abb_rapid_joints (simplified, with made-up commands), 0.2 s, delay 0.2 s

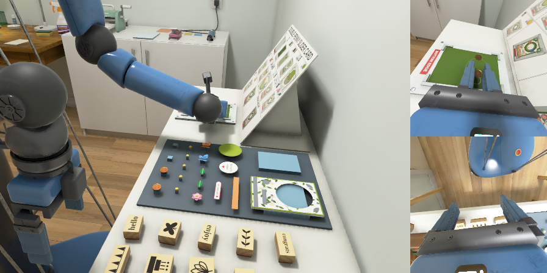R joints 0 -30 130 0 -105 0, 230 -216 869, -8 0 -100, 0 100 0, 94. L joints -12 6 67 -64 -90 -72, 457 341 827, 7 90 -42, 100 -7 0, 22. Torso joints 741. Base. Camera 461 -508 1226, -3 86 -52, 100 6 4
T_ROB_R: MoveAbsJ [0.2,-30.2,130.2,0.0,-104.9,0.0], v10, fine, tool0;
T_ROB_R: g_MoveTo 94.0;
T_ROB_L: MoveAbsJ [-11.8,6.5,66.6,-64.0,-89.5,-71.5], v10, fine, tool0;
T_ROB_L: g_MoveTo 22.2;
Set_torso [741.3];
Set_base [0.0,0.0,0.0];

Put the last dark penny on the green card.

T_ROB_R: MoveAbsJ [0.1,-30.1,130.2,0.0,-104.9,0.1], v10, fine, tool0;
T_ROB_L: MoveAbsJ [-11.9,6.8,65.8,-63.8,-89.4,-71.1], v20, fine, tool0;
Set_base [0.0,0.1,0.0];
